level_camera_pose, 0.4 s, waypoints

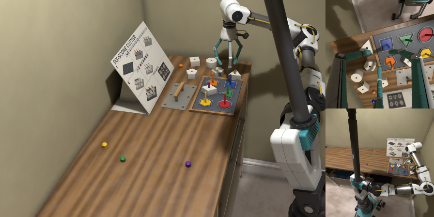R 245 971 1646, 0 100 0, -88 -1 -48, 64, tips 0 -38 199, 34 19 200, -33 19 199. Base. Camera 1074, -4 59 81, 100 7 0
R561743662500600500412499452064t500500500i500500500m500500500 B500500500

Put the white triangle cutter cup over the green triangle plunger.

R571749671500600500403500476064
